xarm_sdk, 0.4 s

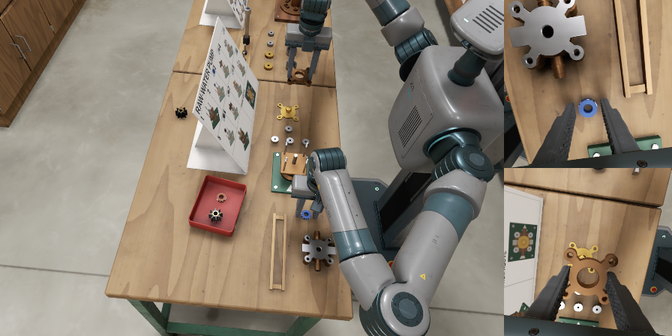R 449 -157 172, 0 0 -100, -100 6 0, 56. L 425 263 18, 0 0 -100, 100 -8 0, 40. Base. Camera 630 733 944, -4 -56 -83, -100 -2 6
right.set_servo_cartesian([449.2, -157.2, 171.9, -179.9, -0.2, -93.6])
right.set_gripper_position(369)
left.set_servo_cartesian([425.3, 262.8, 17.9, 179.9, 0.0, 85.5])
left.set_gripper_position(263)
base.move(0.0, 0.0, 0.0)

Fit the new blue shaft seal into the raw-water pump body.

right.set_servo_cartesian([448.8, -157.2, 173.2, -179.9, -0.2, -93.6])
right.set_gripper_position(302)
left.set_servo_cartesian([425.4, 263.6, 14.5, 179.7, 0.0, 85.5])
left.set_gripper_position(0)
base.move(0.0, -0.2, 0.0)
